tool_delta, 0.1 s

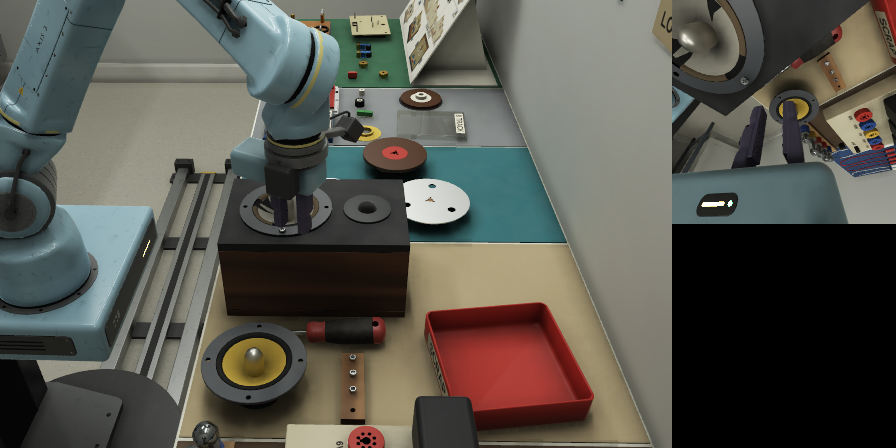R -45 466 632, 0 100 -1, 88 -1 -47, 20. Base. Camera 641, 0 60 80, 100 1 0

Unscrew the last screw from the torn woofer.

R516472504500500548500 B500500500
